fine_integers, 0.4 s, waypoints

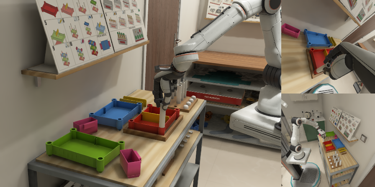R 374 442 177, 2 -4 -100, 92 -39 3, 16, tips 21 45 176, 34 80 177, 9 86 178, -15 61 80, -31 59 72. Base. Camera -497 1471 667, 66 -68 -31, -71 -71 3
37358,44214,17705,25814,17165,-43,1621,2130,4540,17570,3398,8004,17721,895,8577,17833,-1476,6127,7956,-3109,5927,7212,0,0,0

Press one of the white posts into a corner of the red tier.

37757,43731,20231,25656,17386,-78,3059,2115,3654,17600,3392,9333,17730,943,9582,17760,-1476,5827,8356,-3009,5727,7612,-8,-20,0
